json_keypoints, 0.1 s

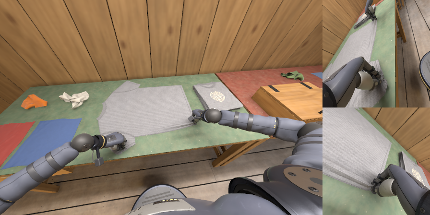R 493 -321 817, 0 0 -100, 100 -7 0, 0, tips 15 38 126, 22 51 126, 4 53 126, -12 47 122, -28 49 109. L 408 155 817, 0 0 -100, -47 88 0, 0, tips 14 -37 125, 20 -52 126, 4 -52 126, -12 -47 122, -28 -49 109. Base. Head -12 48. Camera 126 -16 1427, 66 -14 -74, -21 -98 0
{"right": {"points": [492.3, -321.2, 936.7, 482.7, -320.6, 816.7, 502.6, -321.9, 816.8], "thumb": [14.9, 37.5, 125.8], "index": [21.8, 51.4, 126.0], "middle": [3.6, 52.5, 125.8], "ring": [-12.4, 47.3, 122.1], "little": [-27.9, 49.4, 109.4]}, "left": {"points": [408.1, 154.8, 937.0, 403.2, 163.5, 817.0, 412.7, 145.8, 817.0], "thumb": [14.4, -37.5, 125.2], "index": [20.2, -52.1, 126.1], "middle": [3.9, -52.1, 125.9], "ring": [-12.4, -47.3, 121.9], "little": [-28.0, -49.4, 109.4]}, "base": [0.0, 0.0, 0.000], "head": [-0.208, 0.838]}

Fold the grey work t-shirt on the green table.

{"right": {"points": [483.6, -321.5, 943.9, 473.6, -320.9, 823.9, 493.5, -322.2, 823.9], "thumb": [19.8, 76.5, 106.2], "index": [18.6, 29.9, 116.2], "middle": [4.7, 41.8, 120.1], "ring": [-12.5, 47.3, 122.1]}, "left": {"points": [399.0, 155.6, 943.7, 393.7, 164.5, 823.8, 403.2, 146.9, 823.7], "thumb": [19.6, -74.7, 106.4], "index": [19.3, -30.6, 116.4], "middle": [4.7, -41.8, 120.8], "little": [-27.9, -49.3, 109.4]}}
